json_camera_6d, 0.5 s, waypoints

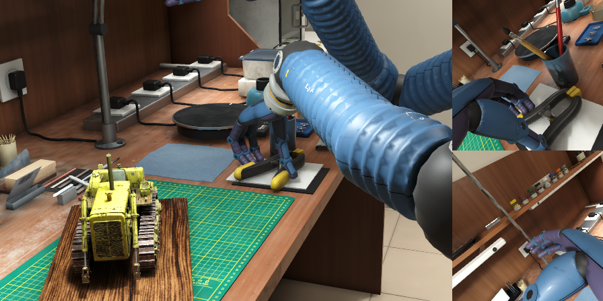R -91 -271 1097, -94 30 -14, -24 -31 92, 116, tips 15 -27 139, 23 111 142, 6 111 142, -11 111 137. L 83 24 1166, 13 86 49, 71 27 -66, 72, tips 14 6 142, 23 -79 142, 6 -81 142, -11 -82 138. Camera 442, -4 -94 -33
{"right": {"position": [-0.091, -0.271, 1.097], "rotation": [-0.235, -0.900, -0.366, -0.237, -0.312, 0.920], "gripper": 0.116, "thumb": [0.015, -0.027, 0.139], "index": [0.023, 0.111, 0.142], "middle": [0.006, 0.111, 0.142], "ring": [-0.011, 0.111, 0.137]}, "left": {"position": [0.083, 0.024, 1.166], "rotation": [0.698, -0.427, 0.575, 0.705, 0.268, -0.656], "gripper": 0.072, "thumb": [0.014, 0.006, 0.142], "index": [0.023, -0.079, 0.142], "middle": [0.006, -0.081, 0.142], "ring": [-0.011, -0.082, 0.138]}}

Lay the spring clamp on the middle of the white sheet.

{"right": {"position": [-0.091, -0.270, 1.097], "rotation": [-0.235, -0.900, -0.367, -0.237, -0.313, 0.920], "gripper": 0.116, "thumb": [0.015, -0.027, 0.139], "index": [0.023, 0.111, 0.142], "middle": [0.006, 0.111, 0.142], "ring": [-0.011, 0.111, 0.137]}, "left": {"position": [0.091, -0.032, 1.114], "rotation": [0.689, -0.496, 0.528, 0.721, 0.403, -0.563], "gripper": 0.100, "thumb": [0.015, 0.018, 0.141], "index": [0.023, -0.097, 0.142], "middle": [0.006, -0.097, 0.142], "ring": [-0.011, -0.097, 0.138]}}
